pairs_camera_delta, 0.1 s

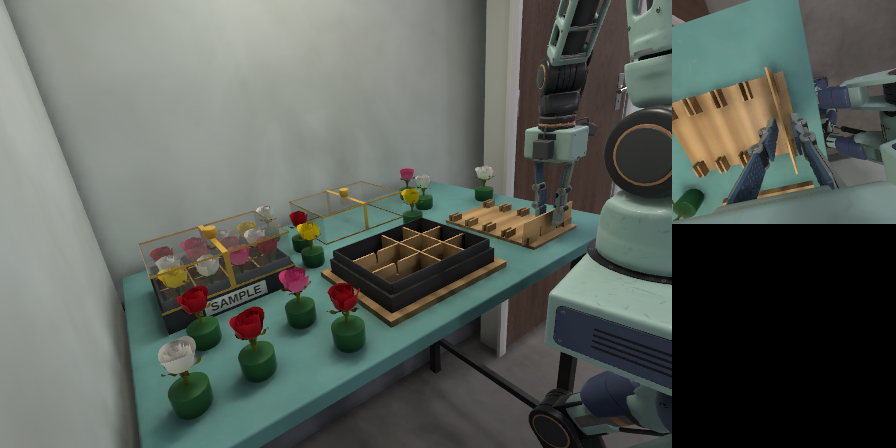R 461 -23 793, 13 93 35, 52 24 -82, 24. Base. Camera 371, -12 -93 -35

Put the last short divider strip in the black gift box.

position x=+0 y=+2 z=+0 rotation rx=+0.1 ry=+0.0 rz=+0.0 grip=+1
